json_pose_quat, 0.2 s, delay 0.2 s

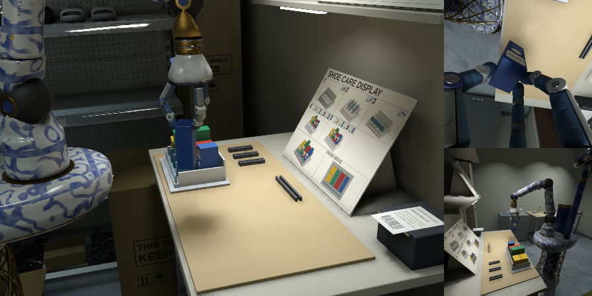R 381 -195 1103, -1 -1 -100, 88 -48 0, 27, tips 0 -42 146, 10 6 146, -9 6 146. Base. Camera 62 -1067 1388, 38 86 -35, 91 -42 -4
{"arm": {"position": [0.381, -0.195, 1.103], "rotation": [0.000, 0.860, 0.510, -0.004], "gripper": 0.027, "thumb": [0.000, -0.042, 0.146], "index": [0.010, 0.006, 0.146], "middle": [-0.009, 0.006, 0.146]}, "base": [0.000, 0.000, 0.000]}

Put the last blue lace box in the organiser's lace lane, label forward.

{"arm": {"position": [0.396, -0.124, 1.103], "rotation": [-0.003, 0.639, 0.769, 0.000], "gripper": 0.012, "thumb": [0.000, -0.037, 0.146], "index": [0.008, 0.002, 0.145], "middle": [-0.009, 0.003, 0.145]}}
